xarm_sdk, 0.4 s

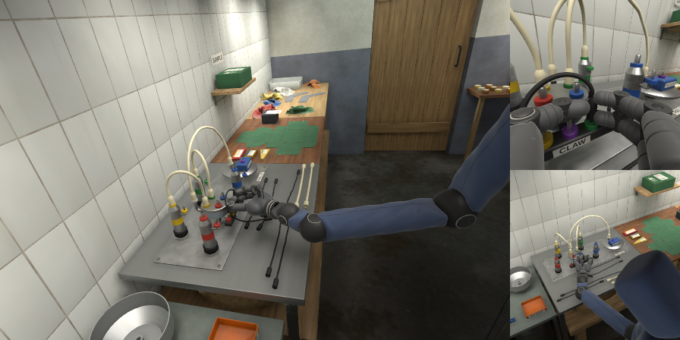R 890 -647 106, 61 -78 -10, -79 -61 -1, 5, tips 0 -19 159, 15 7 161, -15 10 161. Base. Camera 883 288 701, -8 -88 -47, -98 15 -12
arm.set_servo_cartesian([890.3, -646.7, 105.7, -171.9, -84.4, -60.2])
arm.set_gripper_position(26)
arm.move_thumb(0.0, -18.8, 158.6)
arm.move_index(15.2, 7.2, 161.3)
arm.move_middle(-15.2, 9.6, 160.7)
base.move(0.0, 0.0, 0.0)

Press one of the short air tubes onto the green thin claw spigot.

arm.set_servo_cartesian([890.6, -647.1, 106.6, -171.6, -84.4, -60.5])
arm.set_gripper_position(99)
arm.move_thumb(0.0, -21.6, 158.5)
arm.move_index(15.2, 20.0, 160.0)
arm.move_middle(-15.2, 20.0, 160.4)
